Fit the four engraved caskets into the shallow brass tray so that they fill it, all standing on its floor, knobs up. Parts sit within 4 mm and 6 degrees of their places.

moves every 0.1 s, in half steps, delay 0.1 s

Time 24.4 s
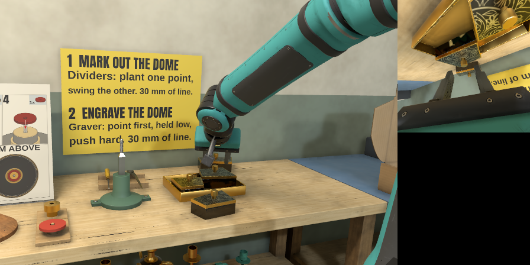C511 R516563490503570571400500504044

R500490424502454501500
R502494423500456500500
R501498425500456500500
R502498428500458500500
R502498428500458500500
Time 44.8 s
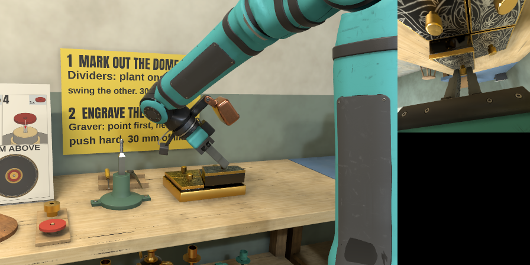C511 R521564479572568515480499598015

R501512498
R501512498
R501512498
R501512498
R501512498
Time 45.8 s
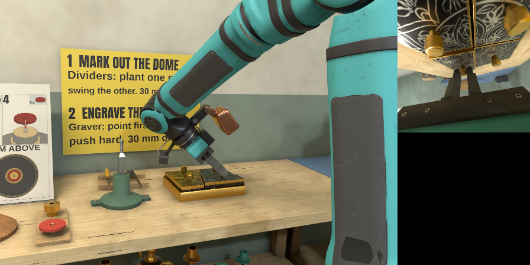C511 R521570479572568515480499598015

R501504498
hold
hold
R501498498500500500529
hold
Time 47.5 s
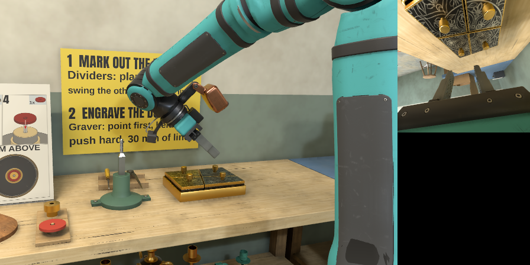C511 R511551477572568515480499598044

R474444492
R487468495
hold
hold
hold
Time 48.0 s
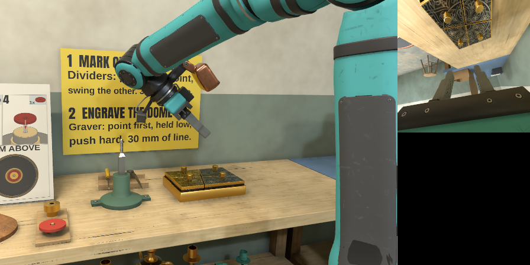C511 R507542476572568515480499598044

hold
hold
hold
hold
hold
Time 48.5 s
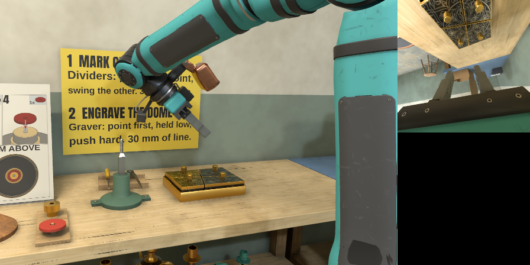C511 R507542476572568515480499598044

hold
hold
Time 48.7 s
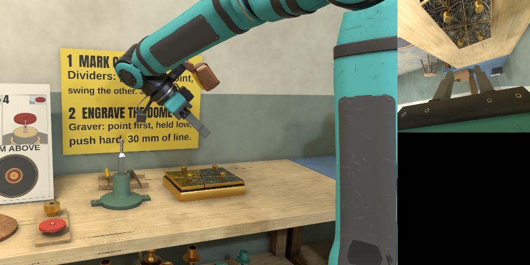C511 R507542476572568515480499598044

hold
hold
hold
hold
hold
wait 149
done
